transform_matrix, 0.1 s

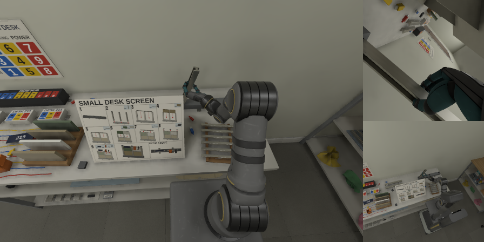R 590 77 198, 99 9 5, -9 98 17, 14, tips 13 26 104, 17 53 105, 3 52 105. Base. Camera 13 154 694, 59 -4 -81, -6 -100 0
matrix: 0.038 -0.093 0.995 0.590 0.172 0.981 0.085 0.077 -0.984 0.168 0.053 0.198; gripper: 0.014; thumb: 0.013 0.026 0.104; index: 0.017 0.053 0.105; middle: 0.003 0.052 0.105
base: 0.000 0.000 0.000

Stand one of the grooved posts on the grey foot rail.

matrix: -0.026 -0.084 0.996 0.598 0.115 0.990 0.086 0.085 -0.993 0.117 -0.016 0.201; gripper: 0.000; thumb: 0.012 0.042 0.099; index: 0.017 0.041 0.100; middle: 0.004 0.044 0.101
